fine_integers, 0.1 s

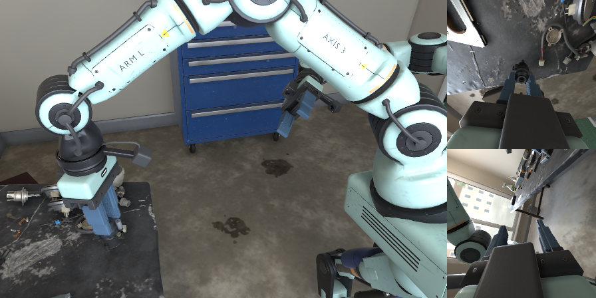R 146 270 149, -81 57 -13, 40 37 -84, 63. L -3 676 96, 0 -6 -100, 92 -39 2, 28. Camera -449 584 532, 79 -21 -57, -25 -97 0
14595,27001,14877,-12425,-11806,2881,6286,-299,67627,9584,25804,17064,-528,2765

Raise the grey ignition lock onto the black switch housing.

14569,27002,14860,-12421,-11807,2884,6286,-778,69105,6648,25825,17648,43,1336
